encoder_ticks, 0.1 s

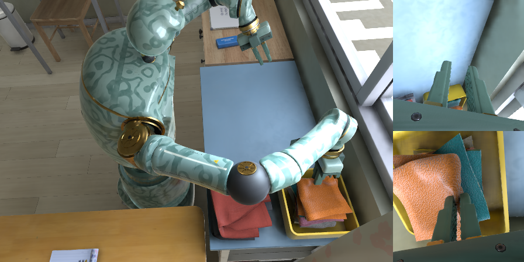R joints 125 33 -115 76 133 -110 74, 622 -286 917, 1 -26 -96, -2 96 -26, 7. L joints 106 49 -66 126 114 -103 13, 513 139 1012, 46 -30 -84, 88 0 48, 20. Torso joints 194. Base. Camera 304 -609 1695, -5 55 -83, 100 0 -6
3472,2420,743,2917,3562,792,2889,7,3254,2610,1295,3478,3345,882,2199,20,194,0,0,2048

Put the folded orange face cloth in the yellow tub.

3476,2420,742,2924,3567,791,2898,4,3254,2610,1296,3478,3345,882,2199,20,194,0,0,2048
